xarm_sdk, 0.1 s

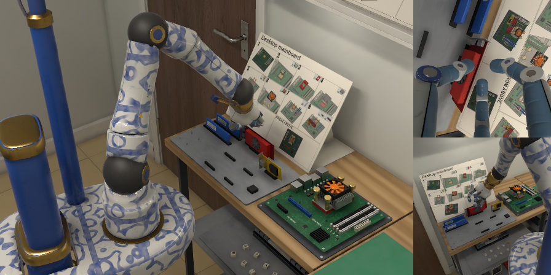R 489 257 124, 31 54 -78, 90 11 43, 26, tips 0 -21 146, 18 11 147, -18 10 147. Base. Camera -156 -1246 1212, 27 77 -57, 94 -35 -4
arm.set_servo_cartesian([489.5, 256.8, 123.6, 151.4, -26.8, 110.8])
arm.set_gripper_position(154)
arm.move_thumb(0.0, -21.0, 146.4)
arm.move_index(17.8, 10.5, 146.7)
arm.move_middle(-18.1, 10.5, 146.8)
base.move(0.0, 0.0, 0.0)

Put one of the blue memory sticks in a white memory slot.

arm.set_servo_cartesian([479.0, 286.8, 121.6, 160.6, -21.8, 107.7])
arm.set_gripper_position(158)
arm.move_thumb(0.0, -21.5, 147.0)
arm.move_index(17.9, 10.7, 146.8)
arm.move_middle(-18.7, 10.4, 146.9)
